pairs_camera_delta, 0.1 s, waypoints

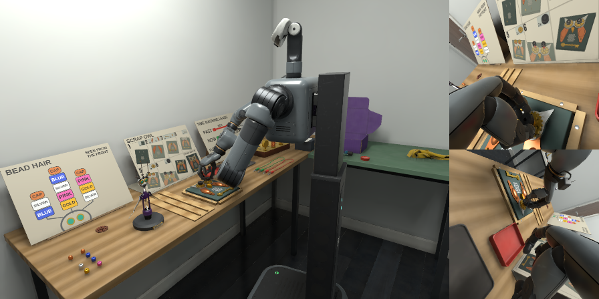R -14 2 1651, -35 82 45, -41 29 -86, 29, tips 17 15 108, 27 77 109, 6 44 74, -13 40 67. L -85 138 1407, 2 96 29, 96 -10 27, 18, tips 17 -29 123, 25 -64 124, 6 -64 124, -14 -43 57. Base. Camera 1378, -4 -96 -28

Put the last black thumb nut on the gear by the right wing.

R: position x=+0 y=+0 z=+0 grip=-1 thumb thumb_x=+0 thumb_y=+0 thumb_z=+0 index index_x=+0 index_y=+0 index_z=+0 middle middle_x=+0 middle_y=-1 middle_z=-1 ring ring_x=+0 ring_y=+0 ring_z=-1 | L: position x=+0 y=+2 z=-1 rotation rx=+0.5 ry=+29.3 rz=+8.1 grip=-14 thumb thumb_x=+1 thumb_y=-9 thumb_z=-2 index index_x=+0 index_y=+5 index_z=-2 middle middle_x=+0 middle_y=+4 middle_z=-1 ring ring_x=+0 ring_y=+0 ring_z=+0 | base forward=+0 left=+0 turn_left=+0.0
